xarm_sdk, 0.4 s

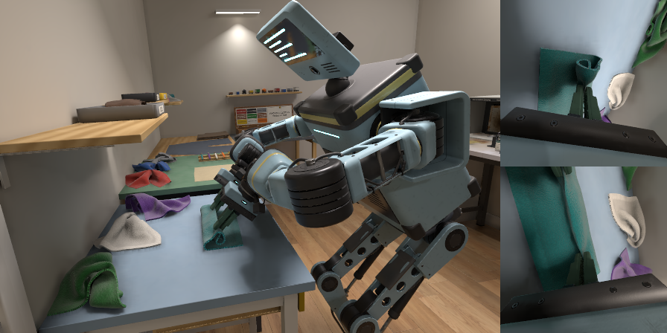R 528 -79 798, 66 22 -72, 73 0 68, 4. L 528 66 799, 67 -10 -74, 74 0 67, 4. Base. Camera 570 818 1162, -18 -95 -25, -98 19 -5
right.set_servo_cartesian([528.3, -78.8, 798.2, 136.6, -9.1, 98.6])
right.set_gripper_position(29)
left.set_servo_cartesian([527.9, 65.7, 798.8, 137.8, 4.5, 86.1])
left.set_gripper_position(32)
base.move(0.0, 0.0, 0.0)

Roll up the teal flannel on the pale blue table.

right.set_servo_cartesian([521.8, -78.7, 787.3, 132.7, -8.5, 99.2])
right.set_gripper_position(0)
left.set_servo_cartesian([521.6, 65.4, 787.6, 133.9, 3.8, 85.8])
left.set_gripper_position(0)
